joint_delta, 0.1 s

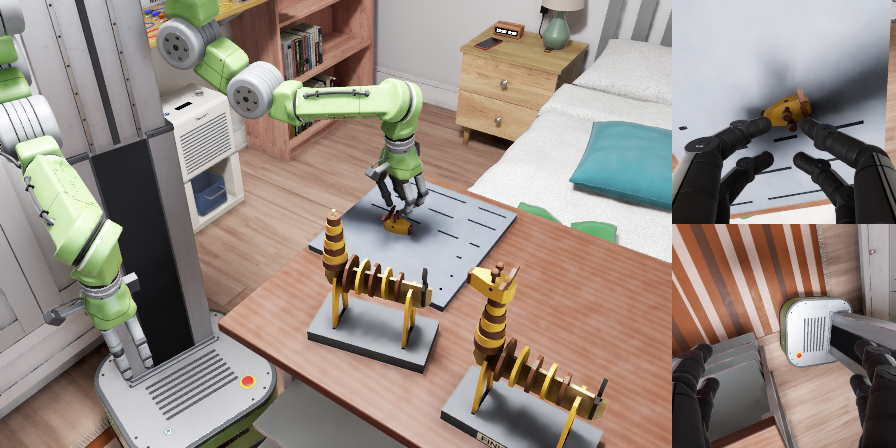R joints 3 -37 95 30 136 127 -48, 389 -194 92, -23 0 -97, -97 1 23, 126, tips 18 -74 147, 18 74 147, -18 74 147, -18 -74 147. L joints 29 -20 66 55 35 -121 10, 428 443 89, 0 10 -99, -100 2 0, 25, tips 18 22 147, 18 -20 147, -18 -17 146, -18 17 147. Torso joints 802. Base. Camera 1160 -315 855, -62 48 -62, 63 78 -3

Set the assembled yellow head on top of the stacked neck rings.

R500501499500500500500500t500500500i500500500m500500500r500500501 L500493536483522466575496t500497500i500501500m500500500r500501500 B500500500
